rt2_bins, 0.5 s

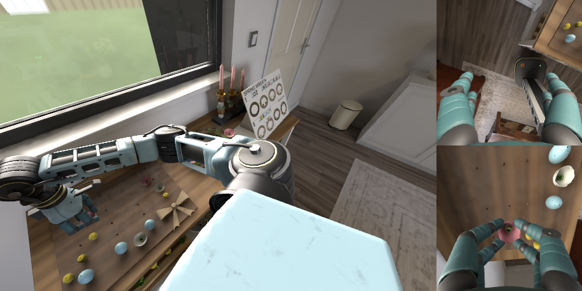R 512 -69 105, 1 1 -100, -88 48 0, 14, tips 19 -15 129, 19 15 130, -19 13 130, -19 -15 131. L 346 307 282, 0 0 -100, 0 -100 0, 112, tips 19 66 131, 19 -66 131, -19 -66 131, -19 66 131. Base. Head -67 45. Camera 86 -73 582, 27 -65 -71, -92 -39 0

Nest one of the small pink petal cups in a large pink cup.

0 95 41 132 128 128 114 254 128 128 128 128 128 128 128 128 128 128 128 128 128 128 128 128 128 128 0 128 128 128 128 128 128 128 128 128 128 128 128 128 128 128 128 128
